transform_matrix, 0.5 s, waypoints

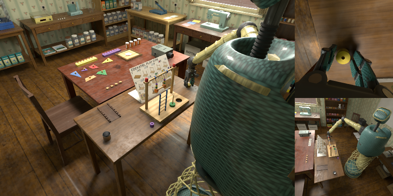R 661 -665 25, 0 0 -100, 37 93 0, 51. Base. Camera -87 604 977, 56 -55 -62, -70 -72 0
matrix: -0.928 0.373 -0.002 0.661 0.373 0.928 -0.004 -0.665 0.000 -0.004 -1.000 0.025; gripper: 0.051
base: 0.000 0.000 0.000

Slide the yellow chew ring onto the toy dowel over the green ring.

matrix: -0.928 0.374 -0.001 0.660 0.374 0.928 -0.002 -0.667 0.000 -0.003 -1.000 0.024; gripper: 0.000
